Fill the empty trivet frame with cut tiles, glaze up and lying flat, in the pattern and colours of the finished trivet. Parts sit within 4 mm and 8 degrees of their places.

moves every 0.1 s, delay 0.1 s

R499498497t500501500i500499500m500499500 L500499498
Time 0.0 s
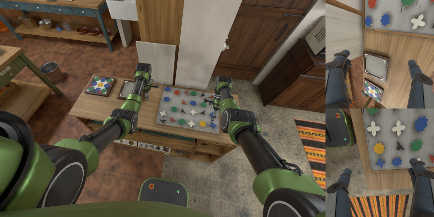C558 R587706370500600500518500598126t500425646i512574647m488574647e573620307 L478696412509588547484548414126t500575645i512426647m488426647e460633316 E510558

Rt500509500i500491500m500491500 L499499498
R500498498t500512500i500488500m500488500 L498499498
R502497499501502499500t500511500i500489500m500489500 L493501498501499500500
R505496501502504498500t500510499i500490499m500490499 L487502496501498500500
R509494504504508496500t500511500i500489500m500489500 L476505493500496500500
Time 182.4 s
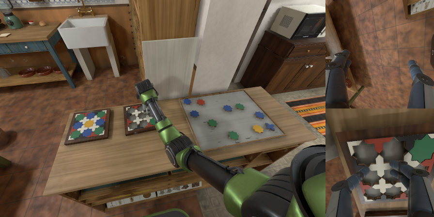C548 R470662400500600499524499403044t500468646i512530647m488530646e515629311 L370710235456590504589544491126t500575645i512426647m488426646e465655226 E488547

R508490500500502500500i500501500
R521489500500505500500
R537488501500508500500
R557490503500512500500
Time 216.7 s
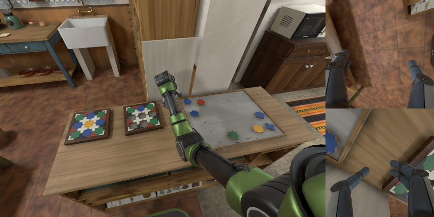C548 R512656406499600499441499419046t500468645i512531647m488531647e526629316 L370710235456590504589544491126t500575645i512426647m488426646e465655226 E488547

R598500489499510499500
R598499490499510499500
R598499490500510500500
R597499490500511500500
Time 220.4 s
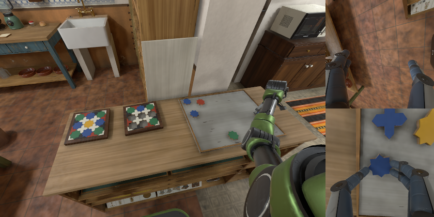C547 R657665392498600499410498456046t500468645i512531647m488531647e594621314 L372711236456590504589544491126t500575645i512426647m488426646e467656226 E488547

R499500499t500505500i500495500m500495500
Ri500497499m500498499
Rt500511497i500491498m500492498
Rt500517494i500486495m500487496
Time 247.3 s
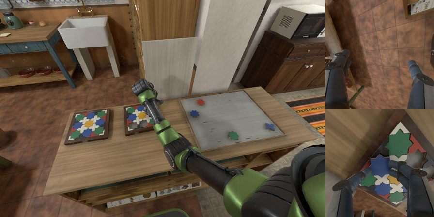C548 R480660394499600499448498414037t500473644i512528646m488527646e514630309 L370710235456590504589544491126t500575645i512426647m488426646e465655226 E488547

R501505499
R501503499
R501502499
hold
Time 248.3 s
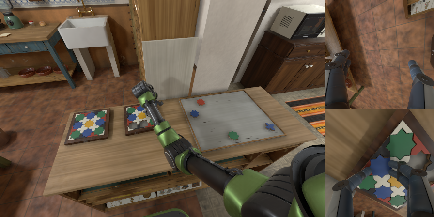C548 R480662394500600499449499414037t500473644i512528646m488527646e515630308 L370710235456590504589544491126t500575645i512426647m488426646e465655226 E488547

Rt500495501i500503500m500503500
Ri500503501m500503501
hold
R500498499
R501495499t500499500i500501500m500501500
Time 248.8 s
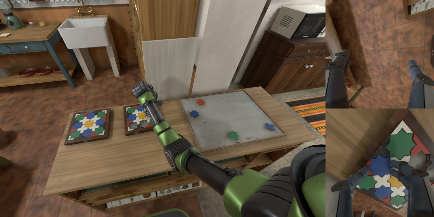C548 R480662394500600499449499414045t500468645i512531647m488530647e515630308 L370710235456590504589544491126t500575645i512426647m488426646e465655226 E488547

R503492498
R508490497
R519489493
R534488489
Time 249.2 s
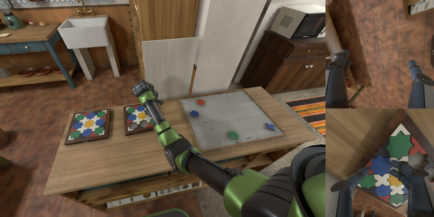C548 R482660394500600499449499414046t500468645i512531647m488531647e515630308 L370710235456590504589544491126t500575645i512426647m488426646e465655226 E488547

R553489483500501500500
R569492477
R581496473500503500500
R587498471500504500500
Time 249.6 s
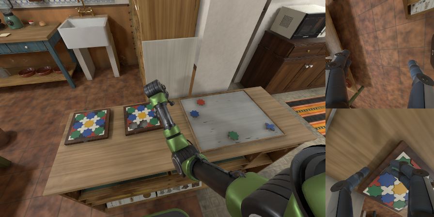C548 R499657388499600499448499415046t500468645i512531647m488531647e522637304 L370710235456590504589544491126t500575645i512426647m488426646e465655226 E488547

R590499470500505500500
R591499470499506499500
R590500469499507499500
R590500470499508499500
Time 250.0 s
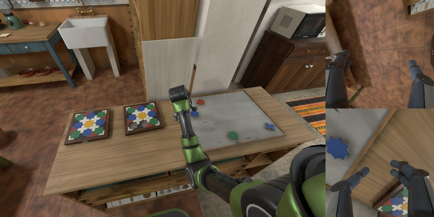C548 R528657379499600499443499418046t500468645i512531647m488531647e536646295 L370710235456590504589544491126t500575645i512426647m488426646e465655226 E488547

R590500469500509500500
R591499470500510500500
R590499469500510500500
R590500470499511499500
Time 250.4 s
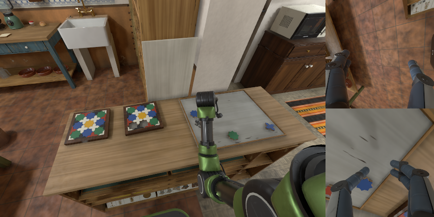C548 R558657369498600500435499424046t500468645i512531647m488531647e547651287 L370710236456590504589544491126t500575645i512426647m488426646e465655226 E488547

R587501470499511499500
R583502472500511499500
R571502476500510499500
R557503480500508499500
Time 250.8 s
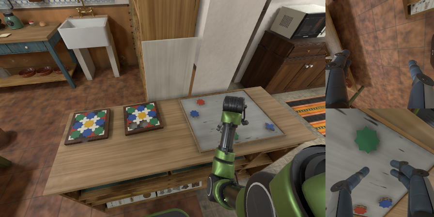C548 R587657360498600499426498433046t500468645i512531647m488531647e556653282 L370710236456590504589544491126t500575645i512426647m488426646e464655226 E488547

R537502487
R521501492500503499500
R509500496
hold
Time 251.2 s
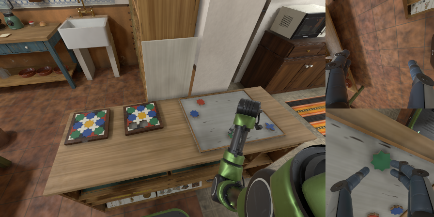C548 R599658356499600499422498437046t500468645i512531647m488531647e560653280 L370710236456590504589544491126t500575645i512426647m488426646e464655227 E488547

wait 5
R499499499
hold
hold
R498502497
R497505496500501501500
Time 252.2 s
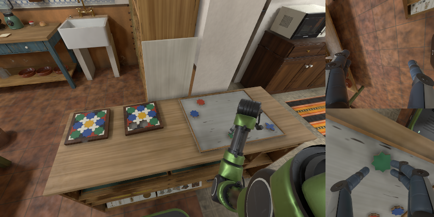C548 R599658355499600499422499438046t500468645i512531647m488531647e560653280 L370710236456590504589544491126t500575645i512426647m488426646e464655226 E488547

R497509496500502501500
R498512497
R499513498
R499510498
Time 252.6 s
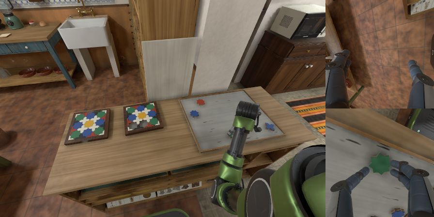C548 R599661354498600499421498439046t500468645i512531647m488531647e559653278 L370710236456590504589544491126t500575645i512426647m488426646e464655227 E488547

R500507499
Rt500504500i500496500m500495500
Rt500505500i500495500
Rt500505500i500495500m500495500
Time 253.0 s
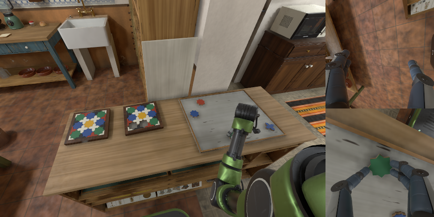C548 R599664354498600499421498439043t500469645i512530647m488529647e559654277 L370710236456590504589544491126t500575645i512426647m488426646e464655227 E488547

Rt500504499i500497499m500497499
Rt500511497i500491498m500492498
Rt500517494i500486496m500487496
R500499499t500514496i500488497m500489497
R500492499t500512496
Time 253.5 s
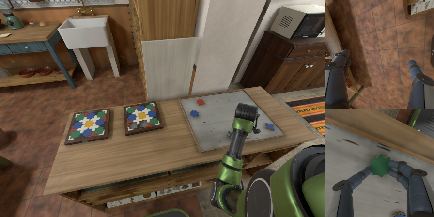C548 R599664354498600499421498439037t500473645i512528647m488527646e559654277 L370710236456590504589544491126t500575645i512426647m488426646e465655227 E488547

R499484499t500512497i500489497m500490497
R497479499t500511497
R491479500500498500500
R479483502500495500500i500490497
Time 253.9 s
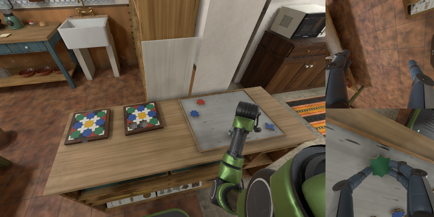C548 R598660354498600499421498439037t500473644i512528647m488527646e559653278 L370710236456590504589544491126t500575645i512426647m488426646e464655226 E488547

R464487503500491500500
R446492505500486500500
R431496507500482500500
R421498508500479500500
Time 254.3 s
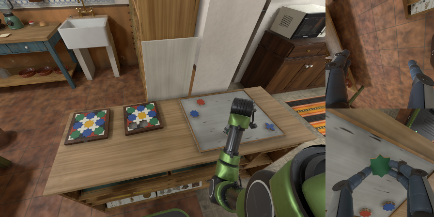C548 R588656355499600499426498432037t500473644i512528646m488527646e557653280 L370710236456590504589544491126t500575645i512426647m488426646e464655226 E488547

R416499508500478500500
R414499508500477501500
R412499509500476501500
R412499509500476501500
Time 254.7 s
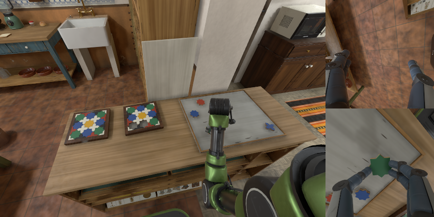C548 R562655359500600499445499416037t500473644i512528646m488527646e550654278 L370710236456590504589544491126t500575645i512426647m488426646e465655226 E488547

R412499509500477501500
R412499509500477501500
R412499509500478501500
R412499509500479501500
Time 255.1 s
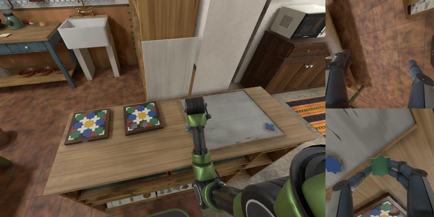C548 R533655362500600498469498405037t500473644i512528646m488527646e542653281 L370710236456590504589544491126t500575645i512426647m488426646e465655226 E488547

R412499509500480501500
R412499509500481502500
R412499509500481502500
R412499510500482501500
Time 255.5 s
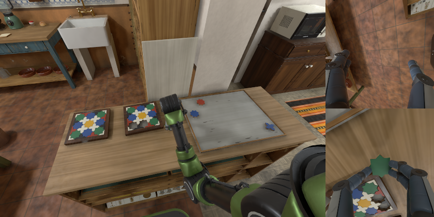C548 R504655365501600498493498400037t500473644i512528646m488527646e532650286 L370710236456590504589544491126t500575645i512426647m488426646e465655226 E488547

R413499510501484501500
R415500510501485501500
R419502509501487501500
R430503507500489501500
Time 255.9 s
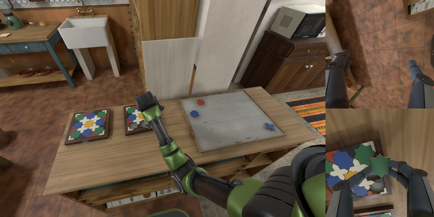C548 R475655368501600498512498401037t500473644i512528646m488527646e520644292 L370710235456590504589544491126t500575645i512426647m488426646e465655226 E488547

R444504505500492501500
R464503504500494502500
R479502503
hold
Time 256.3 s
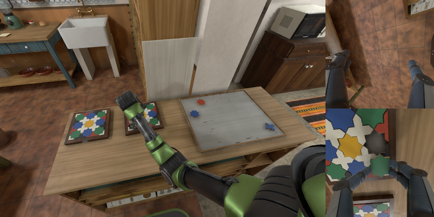C548 R455657370501600498523497403037t500473644i512528646m488527646e510637296 L370710235456590504589544491126t500575645i512426647m488426646e465655226 E488547

hold
hold
hold
R501499499501500500500
hold
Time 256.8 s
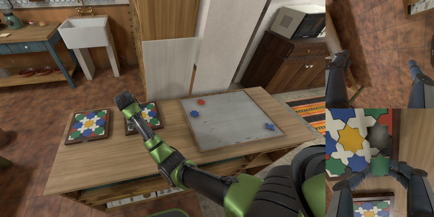C548 R452657371500600498524498403037t500473644i512528646m488527646e509636296 L370710235456590504589544491126t500575645i512426647m488426646e465655226 E488547

R501502499
R502506499500499500500
R502510499
R502510499500499500500
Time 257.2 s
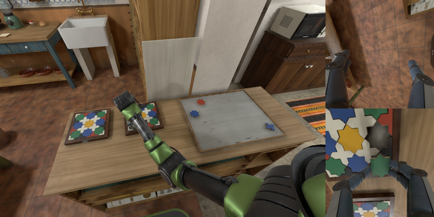C548 R452658371500600499524499403037t500473644i512528646m488527646e509637296 L370710235456590504589544491126t500575645i512426647m488426646e465655226 E488547

R501509499
R501506499
R501505499
R501503499
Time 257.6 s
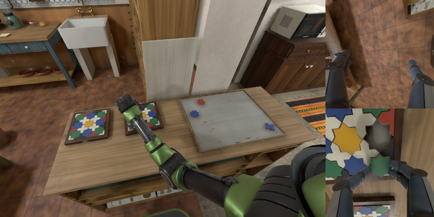C548 R452661371500600498525498403037t500473644i512528646m488527646e510638295 L370710235456590504589544491126t500575645i512426647m488426646e465655226 E488547

hold
hold
hold
hold
hold
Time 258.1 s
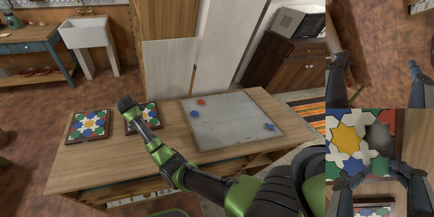C548 R452662371500600498525498403037t500473644i512528646m488527646e510638295 L370710235456590504589544491126t500575645i512426647m488426646e465655226 E488547

R502500499
hold
hold
R502499500
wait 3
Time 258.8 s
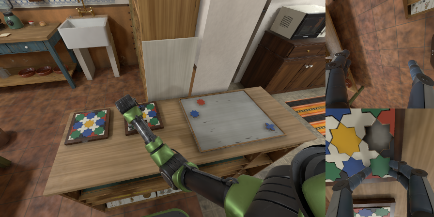C548 R453663371500600498525498403037t500473644i512528646m488527646e511638295 L370710235456590504589544491126t500575645i512426647m488426646e465655226 E488547

Rt500510498i500491498m500492498
Rt500504499i500495499m500496499
Rt500498501i500501500m500502500
Rt500496501i500502500m500504500
Rt500495501
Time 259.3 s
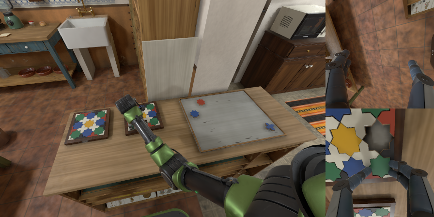C548 R453663371500600498525498403037t500473645i512528646m488527646e511638295 L370710235456590504589544491126t500575645i512426647m488426646e465655226 E488547

hold
R501498499t500497500
R501496499t500497500
R502493499i500502500m500501500
